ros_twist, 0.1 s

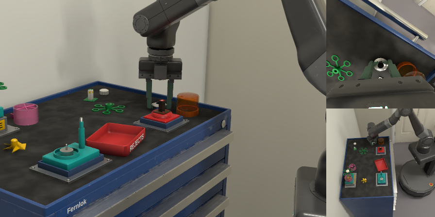R 539 -216 16, 0 0 -100, -97 -25 0, 41. Base. Camera 210 1123 445, 22 -93 -31, -97 -24 3

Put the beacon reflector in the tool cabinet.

twist: {linear: {x: 0.000, y: 0.000, z: 0.000}, angular: {x: 0.03, y: 0.02, z: 0.01}}
gripper: {position: 0.053}
cmd_vel: {linear: {x: 0.000, y: 0.000}, angular: {z: 0.00}}
